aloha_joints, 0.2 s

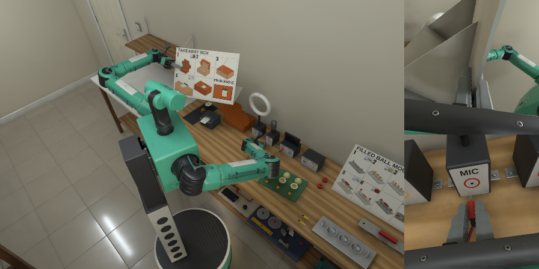R joints 72 5 -115 79 10 -52 -79, 677 111 868, 76 28 -58, 34 -94 0, 11. L joints 55 127 -64 101 6 77 -63, 336 573 1348, 54 -81 -24, -64 -58 51, 3. Torso joints 740. Base. Camera -69 -954 2247, 21 69 -69, 91 -40 -12
[0.967, 2.224, -1.122, 1.769, 0.113, 1.351, -1.094, 0.03, 1.265, 0.084, -2.009, 1.377, 0.183, -0.906, -1.379, 0.10, 0.740, 0.000, 0.000, 0.000]

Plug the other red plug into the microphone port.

[0.975, 2.222, -1.130, 1.769, 0.123, 1.351, -1.099, 0.00, 1.266, 0.079, -2.006, 1.364, 0.191, -0.901, -1.384, 0.00, 0.740, 0.000, 0.000, 0.000]
